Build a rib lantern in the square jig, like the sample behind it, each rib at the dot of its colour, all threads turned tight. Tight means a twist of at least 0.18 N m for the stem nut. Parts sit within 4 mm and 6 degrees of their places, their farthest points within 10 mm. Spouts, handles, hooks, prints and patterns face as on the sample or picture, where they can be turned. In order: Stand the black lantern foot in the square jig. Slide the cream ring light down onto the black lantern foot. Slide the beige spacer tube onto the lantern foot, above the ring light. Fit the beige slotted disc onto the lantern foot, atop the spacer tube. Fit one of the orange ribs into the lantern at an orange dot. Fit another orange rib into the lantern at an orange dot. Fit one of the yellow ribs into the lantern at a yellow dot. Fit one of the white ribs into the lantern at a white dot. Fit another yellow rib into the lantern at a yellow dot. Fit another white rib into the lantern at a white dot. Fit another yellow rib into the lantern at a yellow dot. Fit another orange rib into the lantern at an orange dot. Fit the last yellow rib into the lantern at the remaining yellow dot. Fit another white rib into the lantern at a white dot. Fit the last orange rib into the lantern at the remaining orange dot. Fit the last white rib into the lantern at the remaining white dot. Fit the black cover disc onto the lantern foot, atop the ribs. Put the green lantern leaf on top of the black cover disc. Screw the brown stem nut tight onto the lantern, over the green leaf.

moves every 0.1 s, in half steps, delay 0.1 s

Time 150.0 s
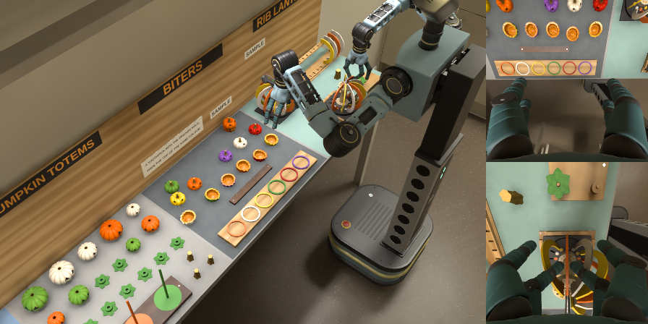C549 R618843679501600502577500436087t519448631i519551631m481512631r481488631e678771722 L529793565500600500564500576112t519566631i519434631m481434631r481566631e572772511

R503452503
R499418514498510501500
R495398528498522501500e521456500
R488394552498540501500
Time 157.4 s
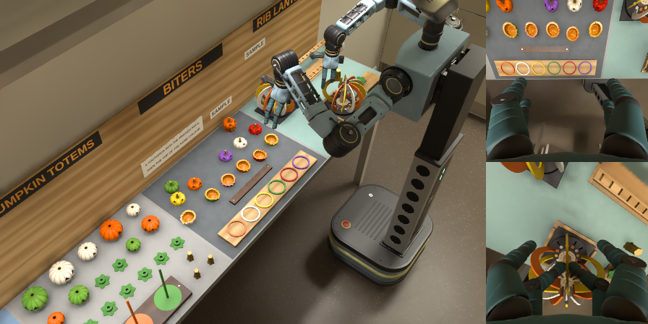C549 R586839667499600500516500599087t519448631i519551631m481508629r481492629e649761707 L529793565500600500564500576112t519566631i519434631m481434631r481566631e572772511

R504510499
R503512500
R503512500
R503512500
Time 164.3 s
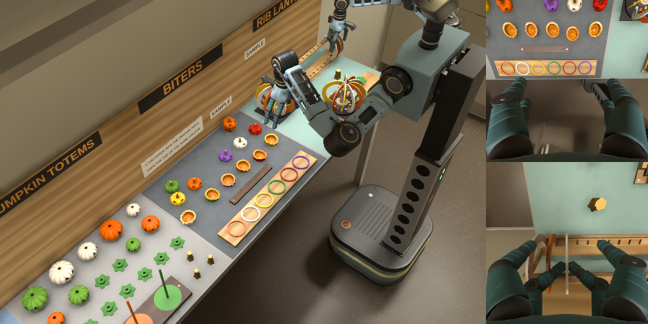C549 R605844743500600500436500423087t519448631i519551631m481508630r481491629e677773722 L529793565500600500564500576112t519566631i519434631m481434631r481566631e572771511

hold
R503484500
R502468499
R500444494500504500500
R500428484500510500500
R496418461500526500500
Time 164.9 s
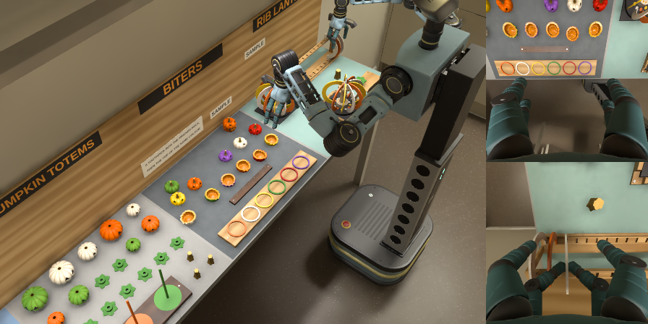C549 R605840743500600500436500423087t519448631i519551631m481508630r481491629e678772722 L529793565500600500564500576112t519566631i519434631m481434631r481566631e572771511

R490416435499544498500e503460497
R485420414499560498500
R482428400499570498500
R481434393499574498500
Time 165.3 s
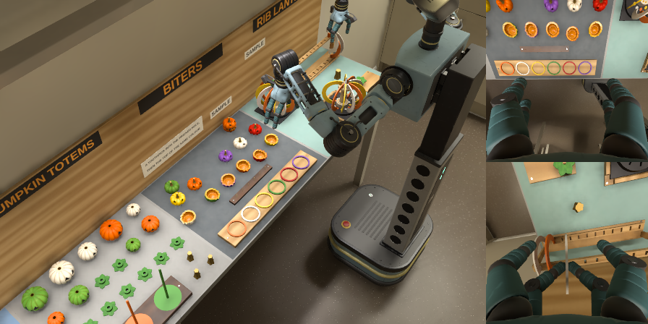C549 R603826735500600500422500438087t519448631i519551631m481508630r481491629e679766722 L529793565500600500564500576112t519566631i519434631m481434631r481566631e572772511

R479438392497576500500
R479438392498576501500
R479440392498576501500e467464486
R481440390497576500500
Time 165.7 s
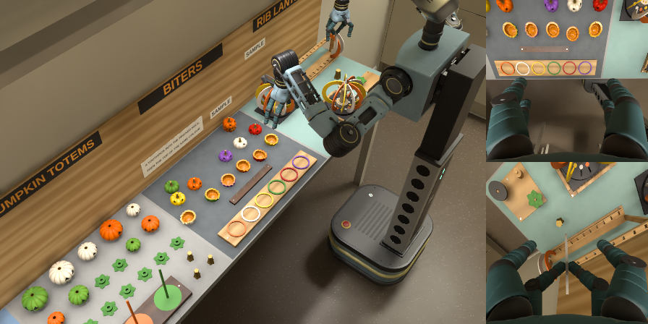C549 R599816717500600500403500476087t519448631i519551631m481508630r481491629e676761721 L529793565500600500564500576112t519566631i519434631m481434631r481566631e572772511

R481440390497576500500
R481442390497576500500
R479442392498576501500
R479444392498576501500e452458467
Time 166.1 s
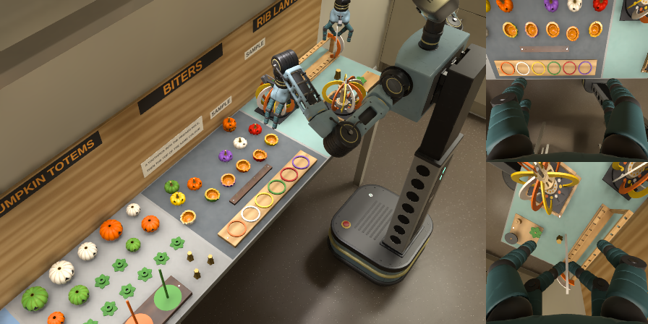C549 R596806699500600500402500520087t519448631i519551631m481508630r481491629e670754717 L529793565500600500564500576112t519566631i519434631m481434631r481566631e572772511

R479444392498576501500e449454462
R481448390498576501500e448456457
R481454390498576501500e450456453
R482468395498574501500
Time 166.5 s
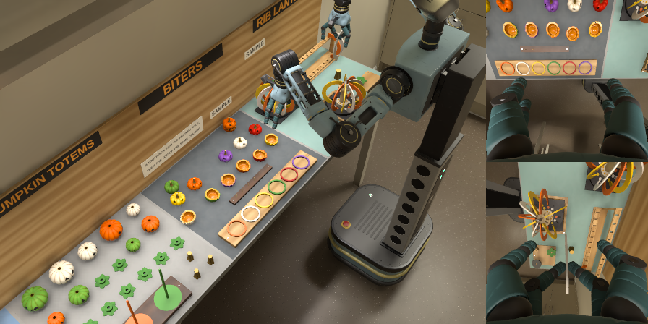C549 R592796681499600500420500560087t519448631i519551631m481508630r481491629e662747712 L529793565500600500564500576112t519566631i519434631m481434631r481566631e572772511

R483488402498570501500
R486526418498558501500
R490564435498546501500
R494606458498532501500
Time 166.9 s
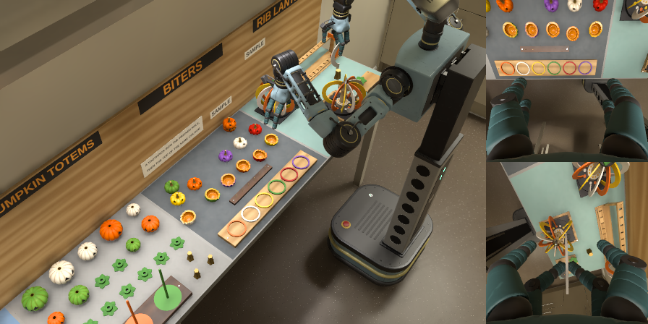C549 R588794664499600500450499587087t519448631i519551631m481508630r481491629e654742704 L529793565500600500564500576112t519566631i519434631m481434631r481566631e572772511

R498634476498520501500e470544499
R501650489498510501500e473552502
R504652492498504501500e473558502
R505636496e474560501
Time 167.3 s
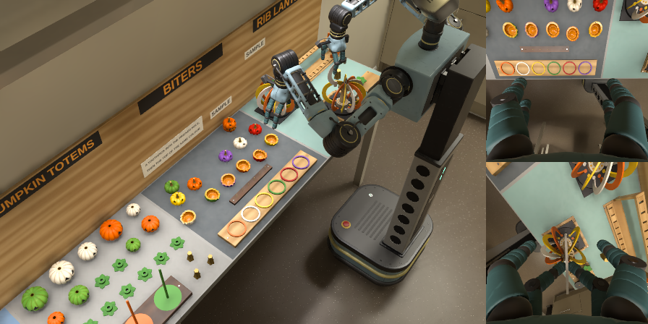C549 R587814658499600500464500593087t519448631i519551631m481508630r481491629e649748703 L529793565500600500564500576112t519566631i519434631m481434631r481566631e572771511

R504614499e479554500
R504584502e486540499
R504558502e492526499
R503532500
